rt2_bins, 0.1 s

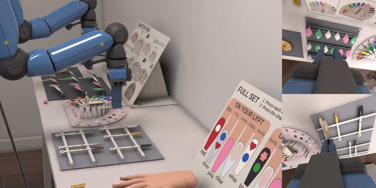R 464 -181 103, 0 -1 -100, -8 -100 1, 7. L 472 375 134, 0 0 -100, 0 -100 0, 31. Base. Camera 148 -1572 594, 26 92 -31, 96 -27 1

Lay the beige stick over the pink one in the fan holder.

0 127 150 128 128 128 122 255 128 128 128 128 128 128 171 128 128 128
